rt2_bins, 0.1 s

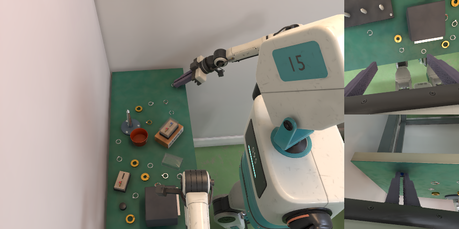R 322 -598 18, 70 -12 -71, 16 99 0, 9. L 321 99 182, 0 0 -100, 0 -100 0, 128. Base. Camera 391 417 1145, -3 -59 -80, -100 5 0

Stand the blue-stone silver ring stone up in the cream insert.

0 128 129 136 128 130 131 240 128 128 128 128 128 128 0 128 128 128
